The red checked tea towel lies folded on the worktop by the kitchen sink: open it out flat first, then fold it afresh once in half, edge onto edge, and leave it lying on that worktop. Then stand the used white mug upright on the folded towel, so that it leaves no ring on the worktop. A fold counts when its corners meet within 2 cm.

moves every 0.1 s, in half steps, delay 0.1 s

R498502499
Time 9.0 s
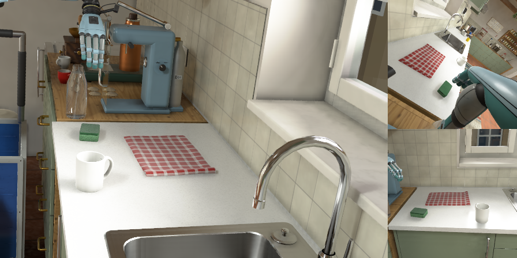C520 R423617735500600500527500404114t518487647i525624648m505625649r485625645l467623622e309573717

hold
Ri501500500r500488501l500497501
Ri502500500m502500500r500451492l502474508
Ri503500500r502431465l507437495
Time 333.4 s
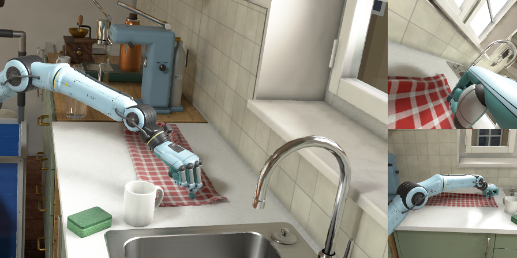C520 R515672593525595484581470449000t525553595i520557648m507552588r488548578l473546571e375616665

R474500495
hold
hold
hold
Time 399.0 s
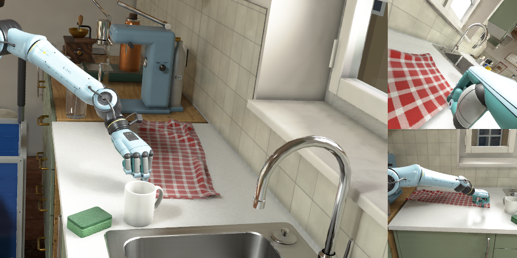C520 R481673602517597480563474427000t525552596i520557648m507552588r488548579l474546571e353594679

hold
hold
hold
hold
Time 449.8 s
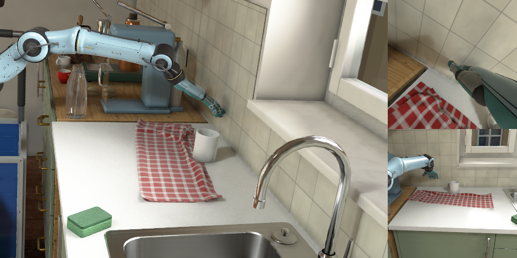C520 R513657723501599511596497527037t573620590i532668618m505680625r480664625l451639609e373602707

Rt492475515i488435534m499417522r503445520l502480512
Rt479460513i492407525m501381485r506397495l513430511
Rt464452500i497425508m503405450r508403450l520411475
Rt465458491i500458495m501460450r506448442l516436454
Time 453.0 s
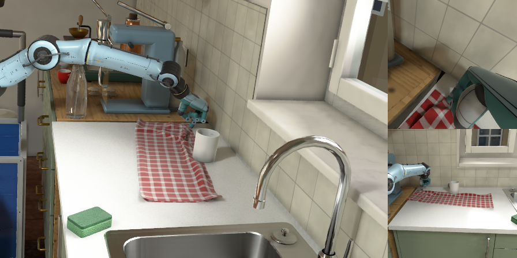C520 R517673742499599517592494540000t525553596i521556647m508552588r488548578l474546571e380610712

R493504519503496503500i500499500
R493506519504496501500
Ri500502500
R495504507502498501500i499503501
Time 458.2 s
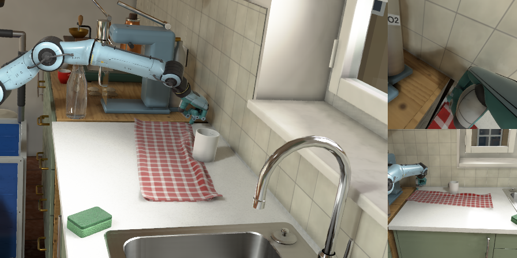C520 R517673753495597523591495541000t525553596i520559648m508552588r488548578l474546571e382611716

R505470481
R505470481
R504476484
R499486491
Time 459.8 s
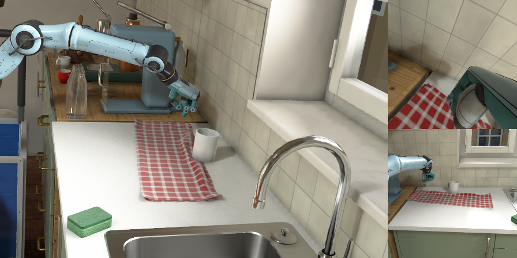C520 R506656721502598518598495519000t525553596i520558648m508552588r488548578l474546571e364595706

R445490365489534500500
R443494364489536500500
R444494362487536500500
R444494362487536500500
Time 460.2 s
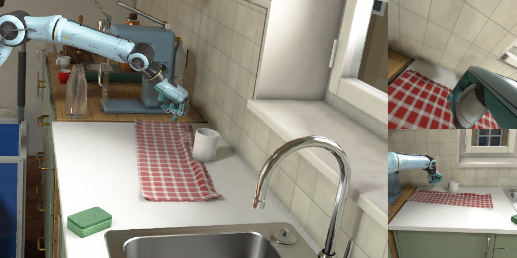C520 R497655699505599512600495499000t525553596i520558648m508552588r488548578l474546571e353588702

R445494363487536502500
R451496361489536502500
R459498360489536500500
R482500357489538496500
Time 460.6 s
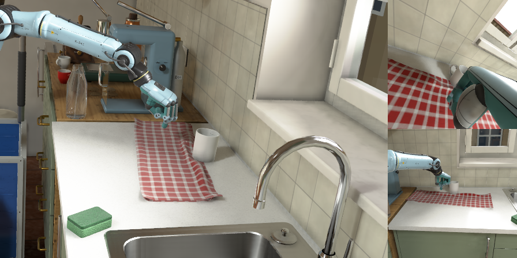C520 R490654680506600506598495482000t525553596i520558648m508552588r488548578l474546571e347586699

R506504360491538490500
R533506363490538486500
R553510366491536484500
R564510370492536482500
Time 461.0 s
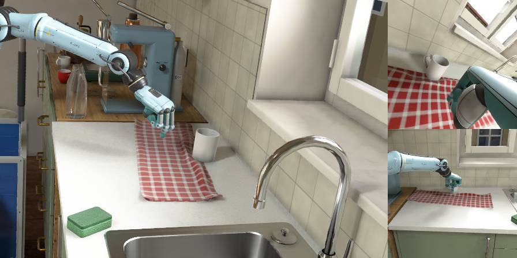C520 R492654657511599500592489462000t525553596i520557648m508552588r488548578l474546571e347586695

R568512371494536481500
R570512372494536481500
R570512372492536480500
R571514375492536480500
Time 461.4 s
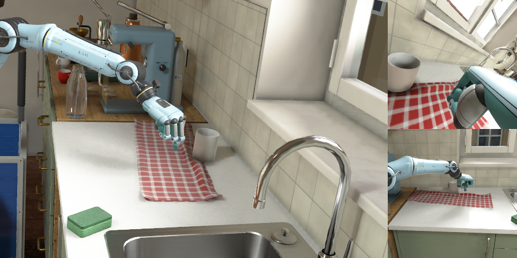C520 R504655633521598493580479443000t525553596i520558648m508552588r488548578l474546571e360595686

R570516377492534480500
R566516390492528480500
R559518407493520483500
R555520420493512485500
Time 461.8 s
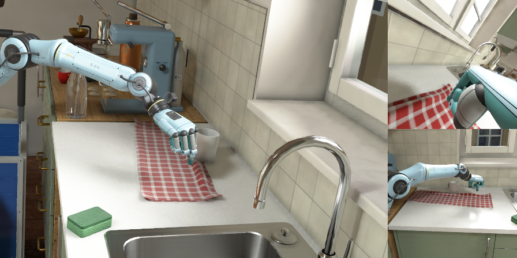C520 R516658615529595486567469432000t525553596i520558648m508552588r488548578l474546571e371606679

R552522427493506485500
R553526430493504485500
R552524434495504485500
R548524439495504485500
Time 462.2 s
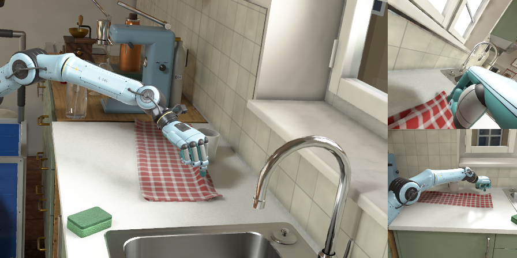C520 R525661603535592482562462431000t525553596i520557648m508552588r488548578l474546571e379616673

R541522447496502488500
R526514465
R511506481498500495500
hold
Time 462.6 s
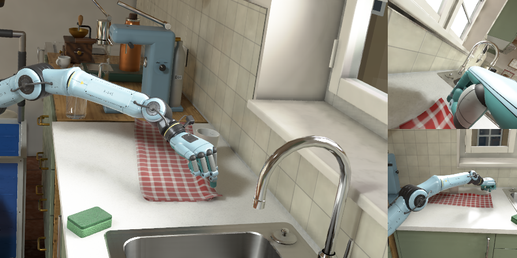C520 R531664596539590480560459431000t525553596i520558648m508552588r488548578l474546571e384624669

hold
hold
R500514500
R502524501
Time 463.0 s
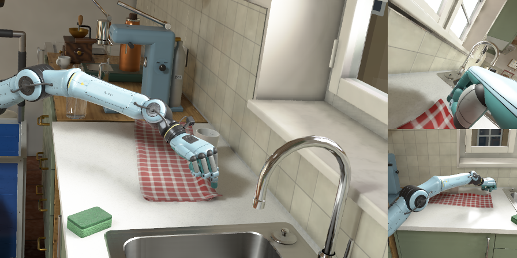C520 R531664596540589480559458431000t525553596i520557648m508552588r488548578l474546571e384625669

R504534501
R504532501
R502524501
R501522498
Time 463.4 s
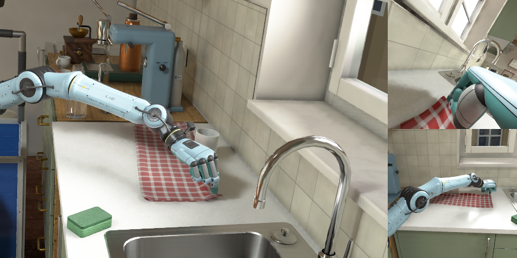C520 R532668596540589480559458431000t525553596i520557648m508552588r488548578l474546571e385626669

R501518498
R501518498
R501516498
R501516498
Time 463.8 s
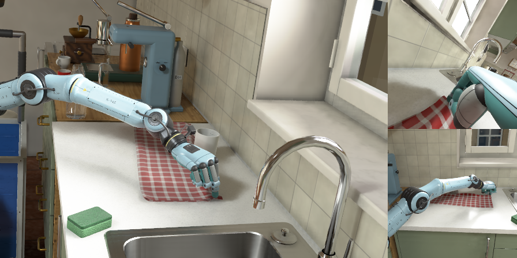C520 R532671595540589480559458431000t525553596i520557648m508552588r488548578l474546571e386627668

R501514498
R499512497
R499508497
hold
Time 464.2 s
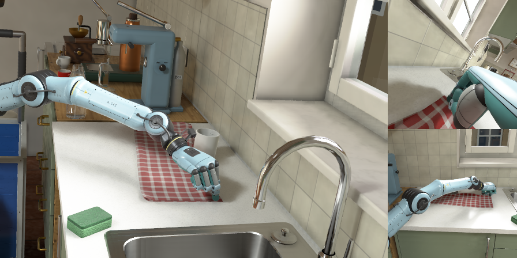C520 R533673595540589480559458431000t525553596i520557648m508552588r488548578l474546571e387629668

hold
hold
R496498501
R496490501
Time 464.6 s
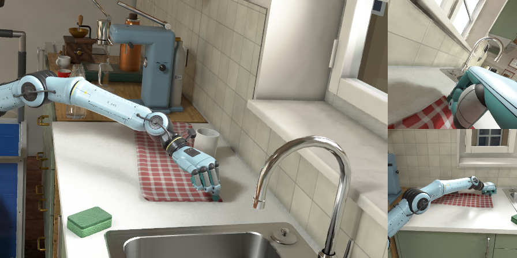C520 R533673595540589480559458431000t525553596i520557648m508552588r488548578l474546571e387629668

R490482503
R483474505
R472468507
R465466509
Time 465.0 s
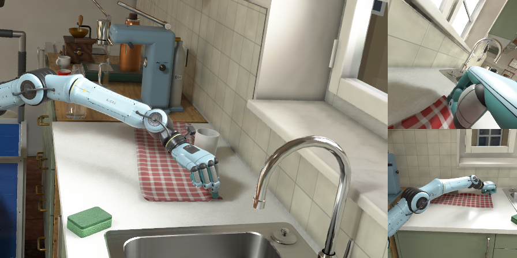C520 R531669596540589480559458431000t525553596i520557648m508552588r488548578l474546571e385626669

R457466512
R451466516
R449472518
R453478517
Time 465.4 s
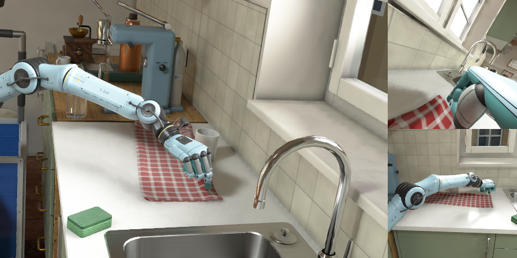C520 R525664598540589479559457432000t525553596i520557648m508552588r488548578l474546571e378617671

R465484513
hold
hold
hold
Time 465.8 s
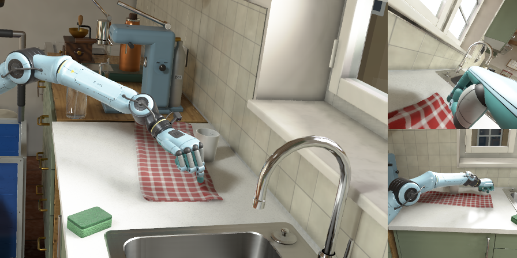C520 R521662599540589479559458432000t525553596i520557648m508552588r488548578l474546571e375613673

hold
hold
R496480524499494502500
R495458549500486506500
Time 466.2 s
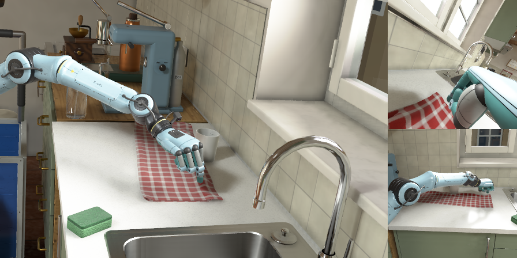C520 R521662600540589480560458432000t525553596i520557648m508552588r488548578l474546571e374613673

R494430581500478511500
R495418600500474513500
R498422612500470513500
R500432617500470513500
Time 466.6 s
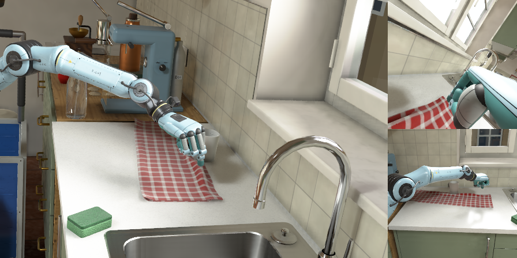C520 R520650615537592484570461440000t525553596i520557648m508552588r488548578l474546571e371606678

R504454618500470513500
R509470620498470512500
R511482621498472510500
R514490620497472509500
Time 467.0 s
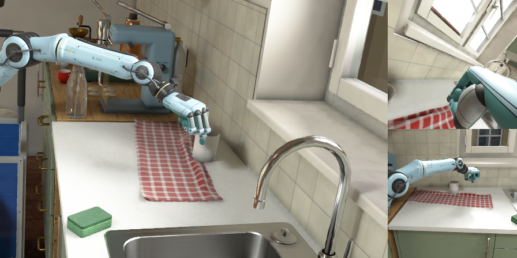C520 R522644634533594489582466453000t525553596i520557648m508552588r488548578l474546571e369602685

R514494620497472508500
R515494618497472508500
R514494620499472508500
R513494615499474508500
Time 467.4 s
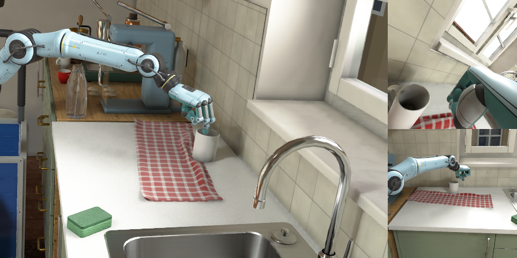C520 R524643651530595491588468465000t525553596i520557648m508552588r488548578l474546571e369601689

R511494604497476508500
R510496584498480506500
R506498553499486504500
hold
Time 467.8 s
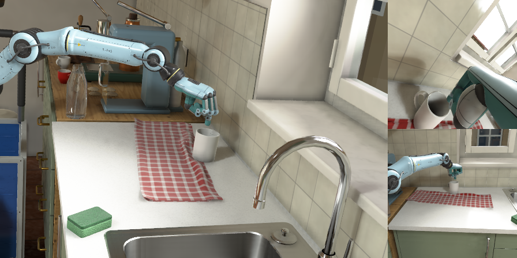C520 R526642668527596493593472478000t525553596i520557648m508552588r488548578l474546571e371601694

R497500508
hold
hold
hold
